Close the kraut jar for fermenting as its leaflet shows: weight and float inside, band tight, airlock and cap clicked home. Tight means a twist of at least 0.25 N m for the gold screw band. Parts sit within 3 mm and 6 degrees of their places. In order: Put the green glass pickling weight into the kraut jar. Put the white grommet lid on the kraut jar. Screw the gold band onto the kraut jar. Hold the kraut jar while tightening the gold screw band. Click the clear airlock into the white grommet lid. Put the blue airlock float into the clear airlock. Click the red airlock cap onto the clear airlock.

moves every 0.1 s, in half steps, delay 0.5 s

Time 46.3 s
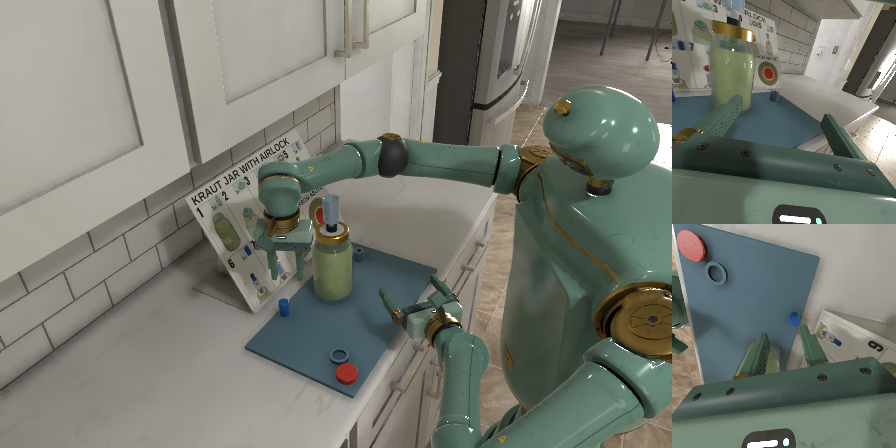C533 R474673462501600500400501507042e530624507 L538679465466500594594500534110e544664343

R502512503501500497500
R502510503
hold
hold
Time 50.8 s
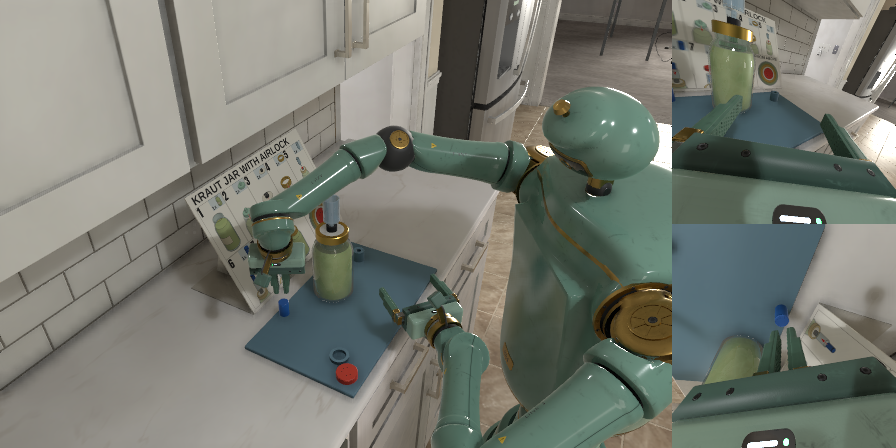C533 R471684467500597525400500500010e530611491 L538679465466500594594500534110e544664343

hold
R500500500502500499532
hold
hold
hold
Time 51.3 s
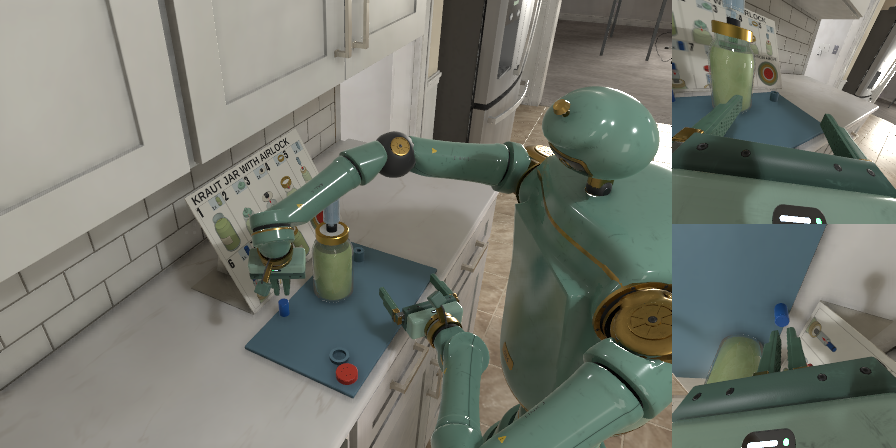C533 R471685467500595530400500500010e530613488 L538679465466500594594500534110e544664343

R503500501
R503514501e498516511
R502528499e496530512
R500536500e498528504
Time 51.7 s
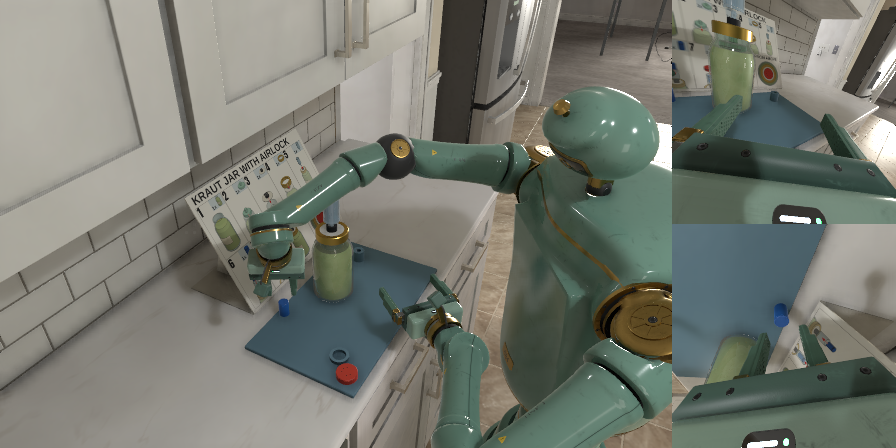C533 R470685467500595531400500500042e530614487 L538679465466500594594500534110e544664343

R500534500
R502522499
R502508499
hold
hold
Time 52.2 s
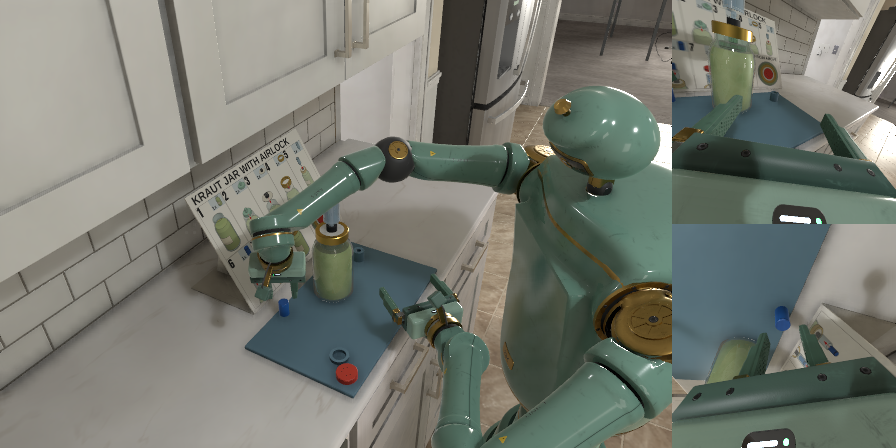C533 R471689467500595531400500500042e529617488 L538679465466500594594500534110e544664343

R500500500500500500468
hold
hold
hold
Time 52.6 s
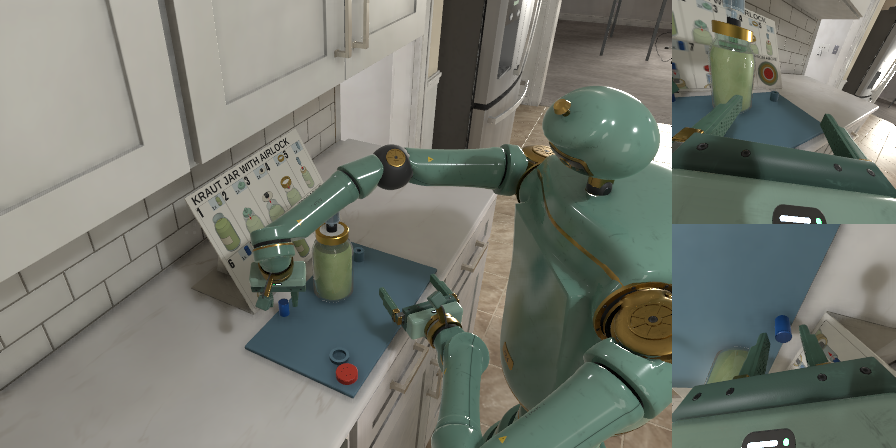C533 R471694467500595531400500500042e529620487 L538679465466500594594500534110e544664343

hold
hold
R504478502
R507452503
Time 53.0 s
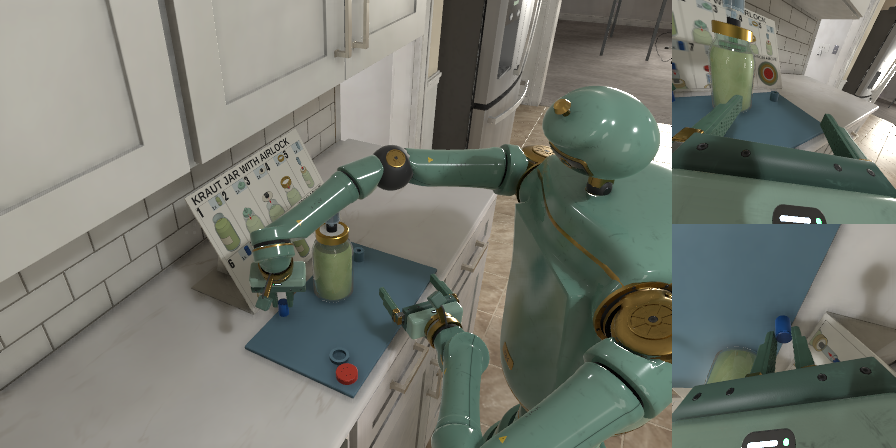C533 R471694467500595531400500500022e529620487 L538679465466500594594500534110e544664343

R511426505
R516412509
R518404512
R521400513
R523400516
R523400516
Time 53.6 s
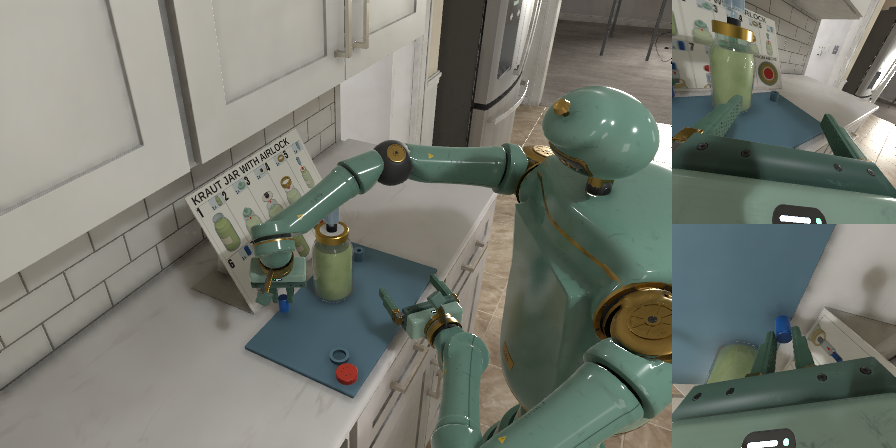C533 R471689467500595531400500500022e529617489 L538679465466500594594500534110e544664343

R526400516
R528400517
R530402519
R532404522
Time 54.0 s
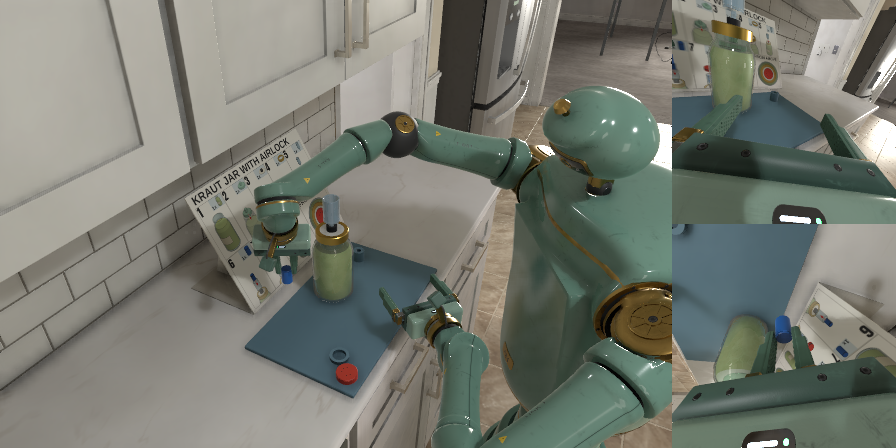C533 R474669469500595531400500500022e532603494 L538679465466500594594500534110e544664343

R534406525500500500500
R542412530
R552432537
R560458542e539472561
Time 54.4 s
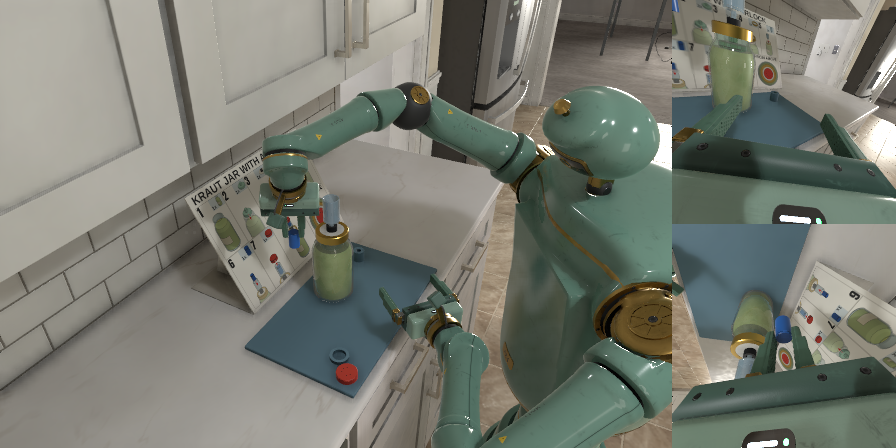C533 R479648473500595531400500500022e539590497 L538679465466500594594500534110e544664343

R553490539
R540514531
R522516514
hold
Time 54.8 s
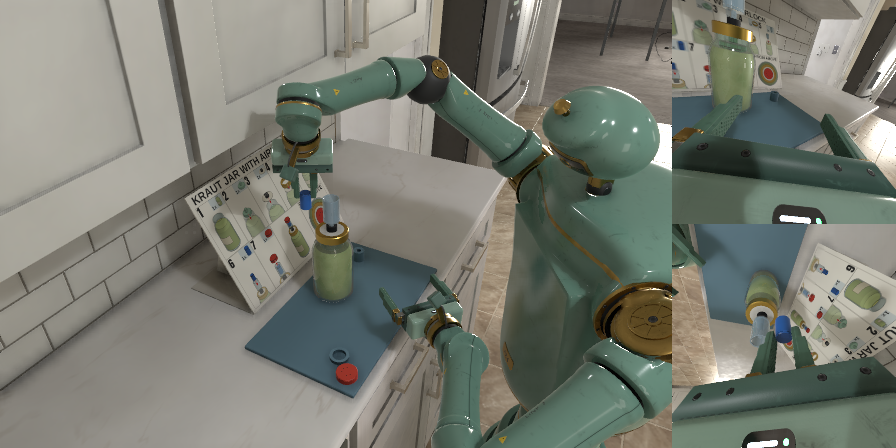C533 R486628478499595531400499500022e547578502 L538679465466500594594500534110e544664343

R502500499
hold
hold
hold
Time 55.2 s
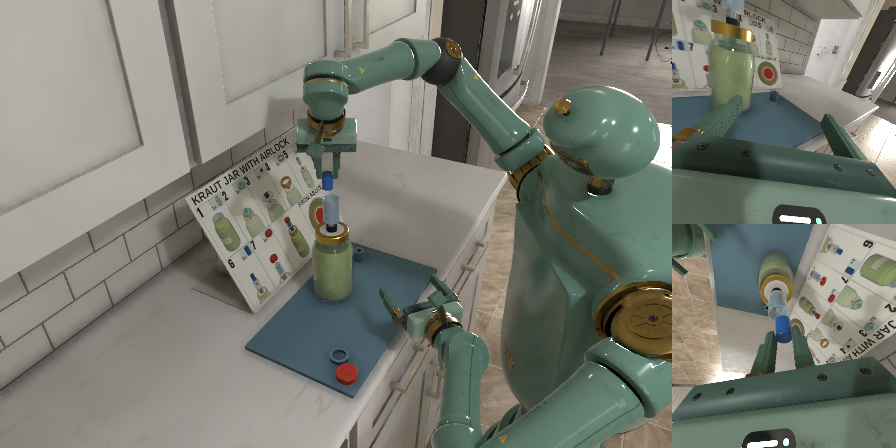C533 R497625486499595531400499500022e554574514 L538679465466500594594500534110e544664343

R500516500
R500530500
R500536500
R500530500
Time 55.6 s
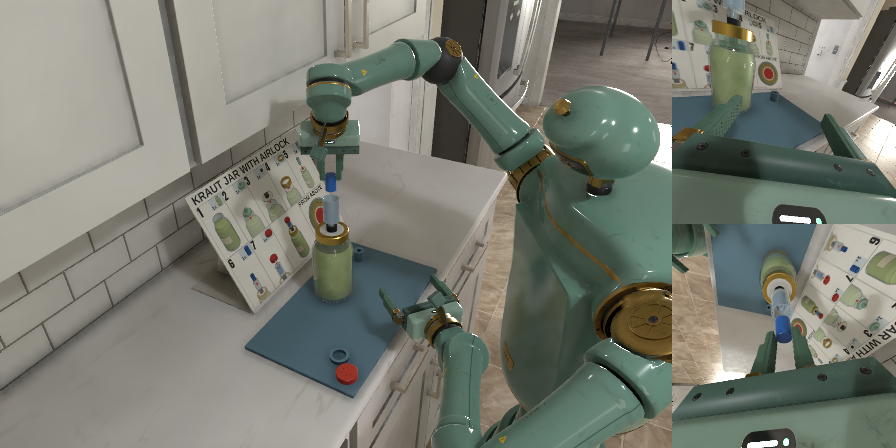C533 R498625486500595531400500500022e554575515 L538679465466500594594500534110e544664343

R502526499
R502520499
R501516502
R501512502
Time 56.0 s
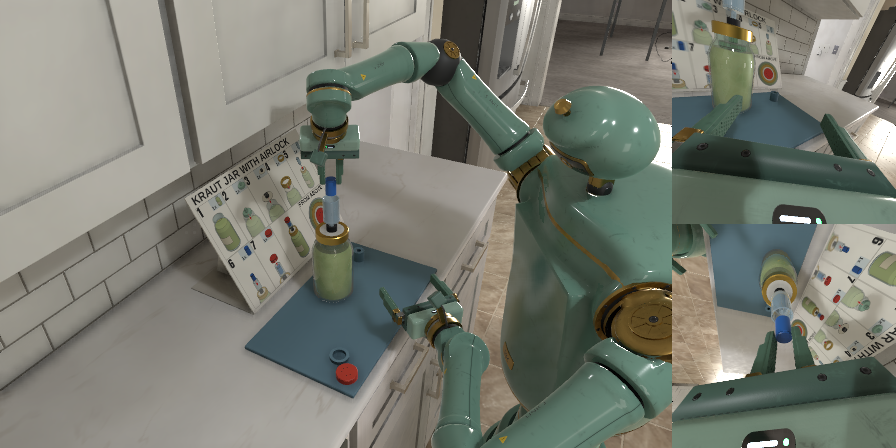C533 R498629486500595531400500500022e553576516 L538679465466500594594500534110e544664343

R500508500
R502506499500500500510
R502504499500500500506
hold
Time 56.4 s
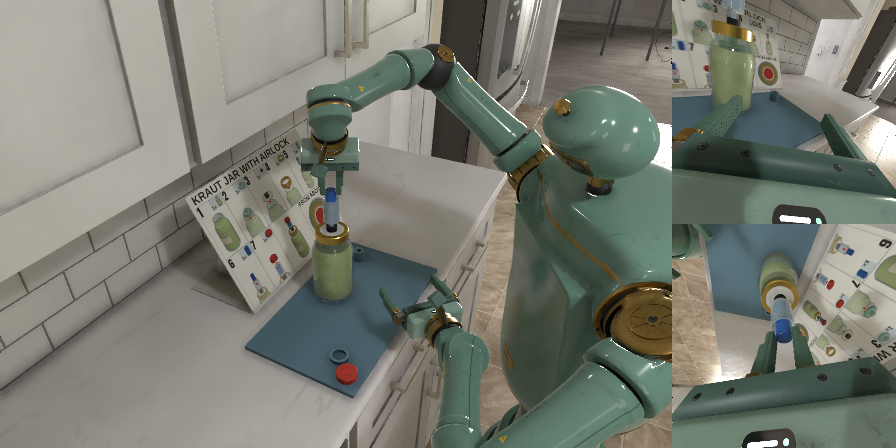C533 R498635486500595531400500500022e552579518 L538679465466500594594500534110e544664343

hold
hold
hold
R502476492497500499500
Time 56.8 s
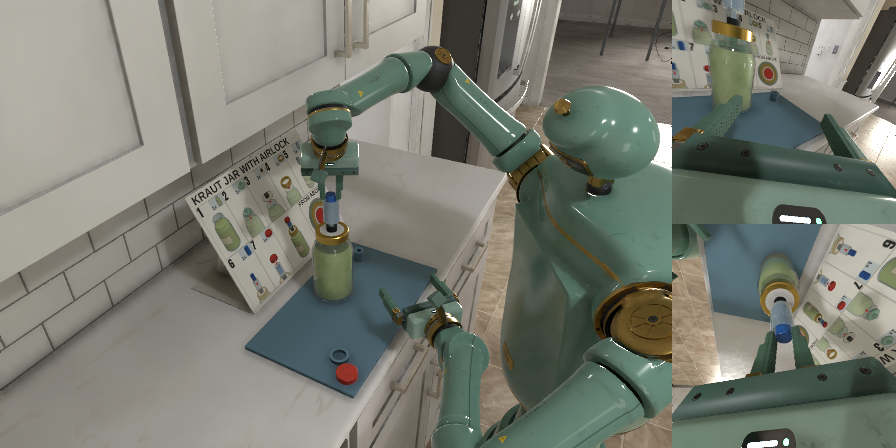C533 R498637486500595531400500500030e551580519 L538679465466500594594500534110e544664343

R503458476
R507464442493500500500
R512490410490500500500
R510518397490500500500
R510542397490500500532
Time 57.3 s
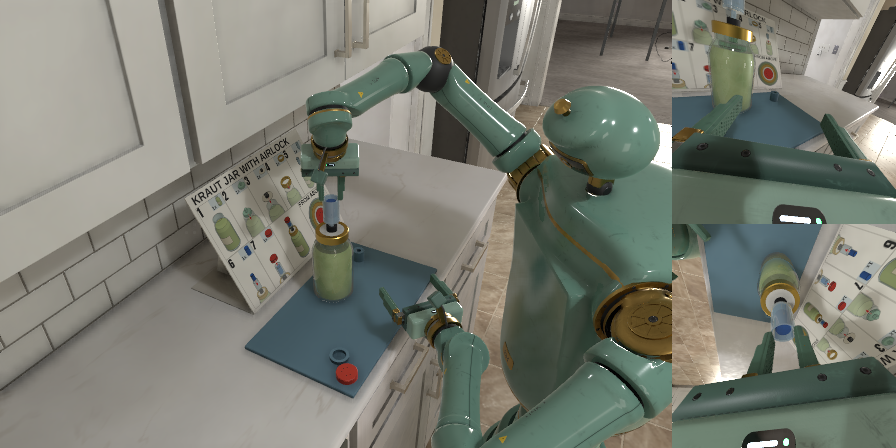C533 R498637486500595531400500500028e551580519 L538679465466500594594500534110e544664343

R510560404488500501500
R510570408488500501500
R509576414488500501500
R508580420488500501500
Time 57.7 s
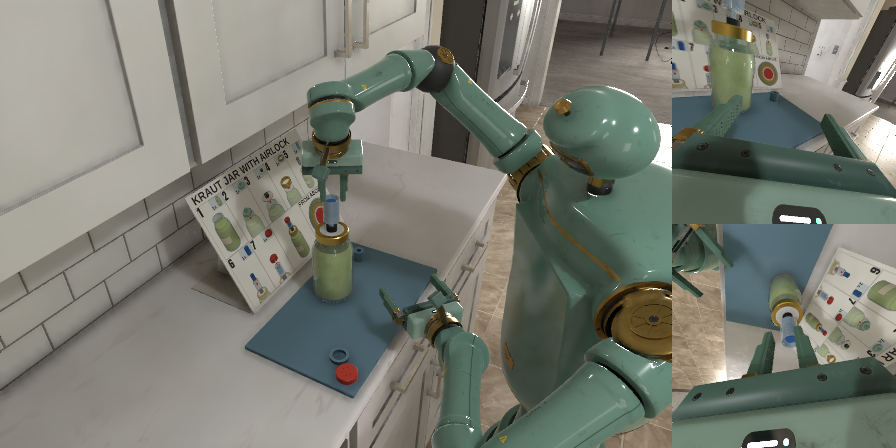C533 R499632472500597526400500500028e550578512 L538679465466500594594500534110e544664343

R507586425488500501500
R506592431488500501500
R507594435487498502500
R506596438487498502500
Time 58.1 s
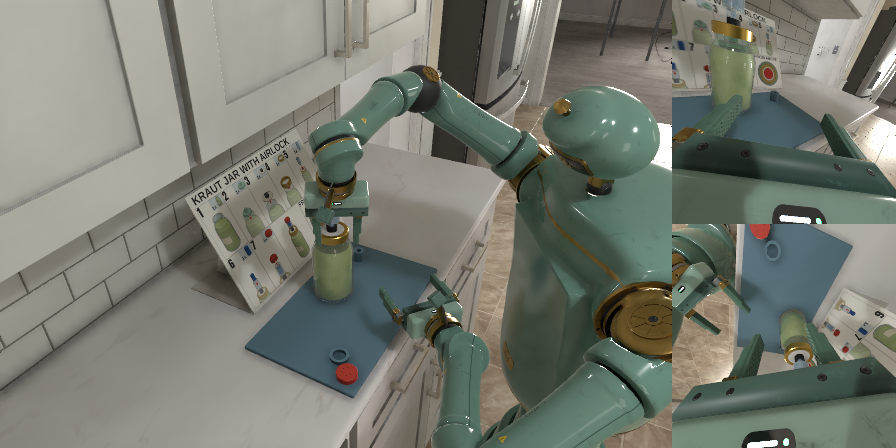C533 R501645452500598519400500500060e542585502 L538679465466500594594500534110e544664343

R505598443488500501500
R505596451488500501500
R503584464488500501500
R503564479
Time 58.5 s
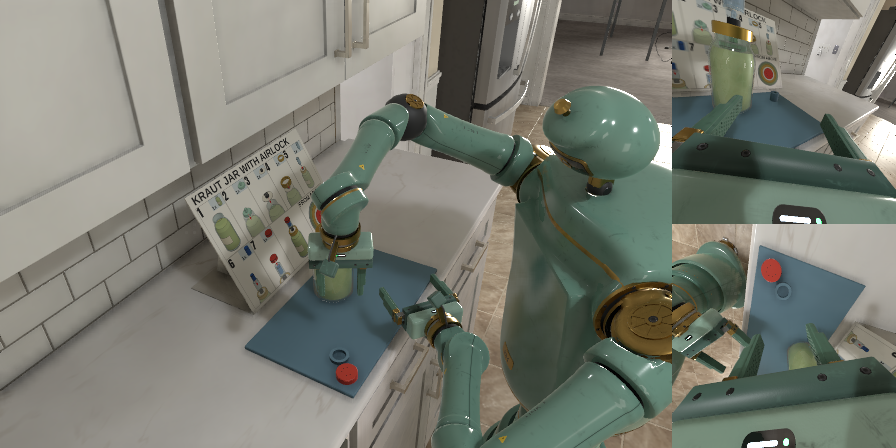C533 R503663436500599511400500500060e535596495 L538679465466500594594500534110e544664343

R502536492496500501500
hold
R500500500
hold
